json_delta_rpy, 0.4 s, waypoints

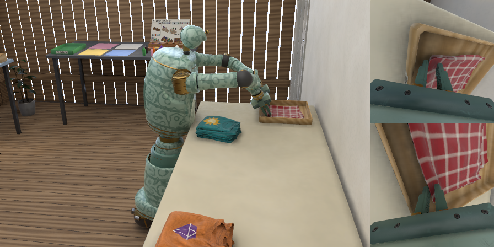R 596 -19 31, 48 0 -88, 87 -9 48, 12. L 613 136 29, 45 -11 -89, 88 -10 46, 19. Base. Camera 193 -2191 919, -4 92 -40, 100 3 -3

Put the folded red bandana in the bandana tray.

{"right": {"position": {"x": 4.7, "y": -0.6, "z": 4.1}, "rotation": {"roll": -0.1, "pitch": 0.0, "yaw": 0.0}, "grip": 0.17}, "left": {"position": {"x": 5.4, "y": -0.3, "z": 3.8}, "rotation": {"roll": 0.1, "pitch": -0.1, "yaw": 0.0}}, "base": {"forward": 0.0, "left": 0.1, "turn_left": 0.0}}
